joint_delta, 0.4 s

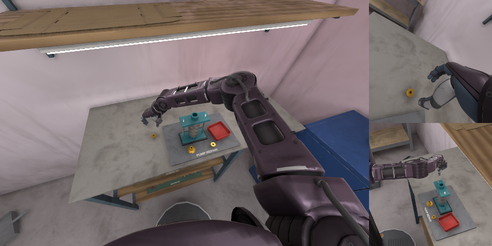R joints 92 10 -117 78 99 -27 -2, 531 109 1024, 1 0 -100, 39 92 0, 47, tips 13 9 104, 20 69 105, 6 70 105, -8 34 55, -18 33 50. Torso joints 807. Base. Head -7 52. Camera 127 -9 1521, 62 -8 -78, -12 -99 0

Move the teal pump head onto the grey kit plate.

R597606463685248476905499t500501500i500500500m500500500r500500500l500500500 B500500500
